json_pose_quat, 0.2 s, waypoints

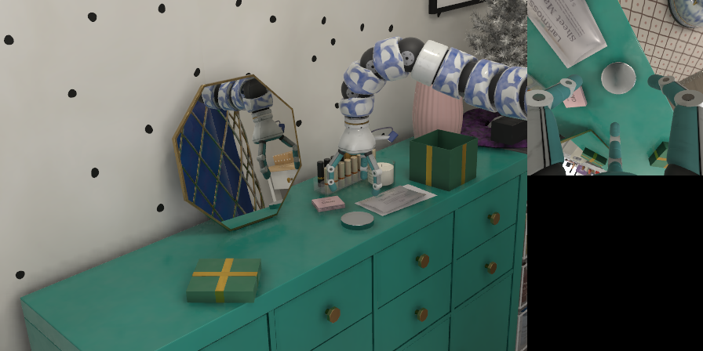R 585 -580 106, 0 -1 -100, 33 94 -1, 104, tips 0 -60 147, 52 30 147, -52 30 147. Camera 683 1019 759, 8 -93 -36, -100 -6 -7
{"arm": {"position": [0.585, -0.580, 0.106], "rotation": [0.003, 0.170, 0.986, -0.005], "gripper": 0.104, "thumb": [0.000, -0.060, 0.147], "index": [0.052, 0.030, 0.147], "middle": [-0.052, 0.030, 0.147]}}

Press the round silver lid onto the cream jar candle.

{"arm": {"position": [0.588, -0.573, 0.077], "rotation": [0.001, 0.169, 0.986, 0.000]}}
